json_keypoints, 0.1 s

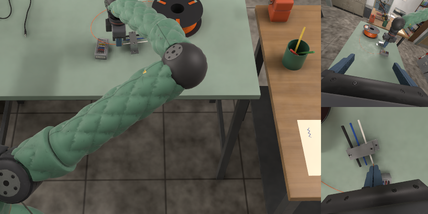R 721 -358 844, 0 4 -100, -95 -30 -1, 1. L 789 -2 1026, 10 -89 -45, -98 -17 12, 110. Camera -366 -707 2166, 53 9 -84, 20 -98 2
{"right": {"points": [721.1, -362.7, 963.6, 730.9, -355.0, 843.8, 711.2, -361.2, 843.6]}, "left": {"points": [777.3, 104.7, 1079.5, 725.4, -12.8, 1033.3, 852.6, 8.9, 1018.0]}}

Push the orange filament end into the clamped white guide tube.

{"right": {"points": [720.7, -363.1, 963.2, 733.6, -357.0, 843.4, 710.8, -364.5, 843.0]}, "left": {"points": [777.2, 104.8, 1079.3, 725.4, -12.7, 1033.3, 852.6, 9.0, 1018.0]}}
